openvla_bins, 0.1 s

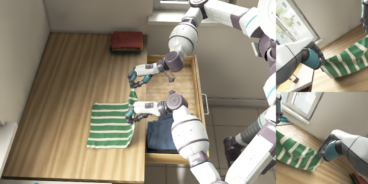R -18 -38 1804, -44 61 66, -90 -31 -30, 0, tips 24 52 151, 32 70 155, 6 65 152. L -22 136 1648, -43 61 67, 90 30 30, 0, tips 22 -53 151, 28 -70 154, 6 -65 152. Base. Camera 1618, 1 -67 -74

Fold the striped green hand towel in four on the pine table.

128 130 130 128 128 128 0 128 128 128 128 128 128 128 128 128 127 130 130 128 128 128 0 128 128 128 128 128 128 128 128 128 128 128 128
